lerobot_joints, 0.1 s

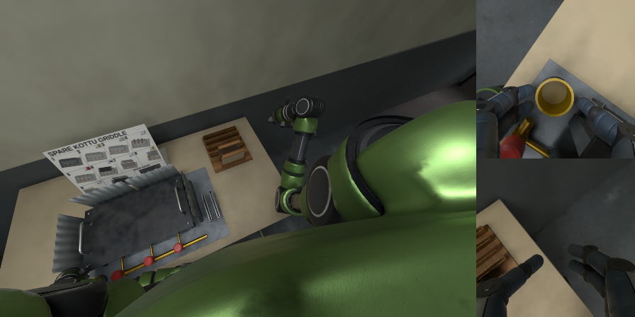R joints 32 7 131 37 -108 104, 482 -412 258, 32 -30 -90, -57 -82 7, 30, tips 0 -24 145, 12 23 146, -12 23 146. L joints 72 -17 122 18 -65 131, 195 559 61, -13 23 -96, 86 50 0, 55, tips 0 37 145, 12 -36 147, -12 -36 147. Torso joints 657. Base. Camera 92 -25 845, 44 -19 -88, -39 -92 0
{"right_j1.pos": 32.1, "right_j2.pos": 7.4, "right_j3.pos": 131.2, "right_j4.pos": 37.2, "right_j5.pos": -107.9, "right_j6.pos": 104.0, "right_grip.pos": 24, "right_thumb_x.pos": 0.0, "right_thumb_y.pos": -24.3, "right_thumb_z.pos": 145.1, "right_index_x.pos": 11.5, "right_index_y.pos": 23.1, "right_index_z.pos": 146.4, "right_middle_x.pos": -11.5, "right_middle_y.pos": 23.2, "right_middle_z.pos": 146.1, "left_j1.pos": 72.0, "left_j2.pos": -17.4, "left_j3.pos": 121.5, "left_j4.pos": 17.8, "left_j5.pos": -65.5, "left_j6.pos": 131.0, "left_grip.pos": 44, "left_thumb_x.pos": 0.0, "left_thumb_y.pos": 37.0, "left_thumb_z.pos": 145.0, "left_index_x.pos": 11.5, "left_index_y.pos": -35.6, "left_index_z.pos": 146.7, "left_middle_x.pos": -11.5, "left_middle_y.pos": -35.5, "left_middle_z.pos": 146.6, "t1.pos": 657.1, "forward.pos": 0.0, "left.pos": 0.0, "turn_left.pos": 0.0}

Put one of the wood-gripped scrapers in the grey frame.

{"right_j1.pos": 32.1, "right_j2.pos": 7.4, "right_j3.pos": 131.2, "right_j4.pos": 37.2, "right_j5.pos": -108.0, "right_j6.pos": 104.0, "right_grip.pos": 24, "right_thumb_x.pos": 0.0, "right_thumb_y.pos": -24.4, "right_thumb_z.pos": 145.1, "right_index_x.pos": 11.5, "right_index_y.pos": 23.2, "right_index_z.pos": 146.3, "right_middle_x.pos": -11.5, "right_middle_y.pos": 23.3, "right_middle_z.pos": 146.1, "left_j1.pos": 74.9, "left_j2.pos": -18.1, "left_j3.pos": 126.4, "left_j4.pos": 19.1, "left_j5.pos": -70.4, "left_j6.pos": 129.6, "left_grip.pos": 38, "left_thumb_x.pos": 0.0, "left_thumb_y.pos": 31.0, "left_thumb_z.pos": 146.0, "left_index_x.pos": 11.5, "left_index_y.pos": -29.6, "left_index_z.pos": 146.7, "left_middle_x.pos": -11.5, "left_middle_y.pos": -29.5, "left_middle_z.pos": 146.6, "t1.pos": 657.1, "forward.pos": 0.0, "left.pos": -0.1, "turn_left.pos": 0.0}
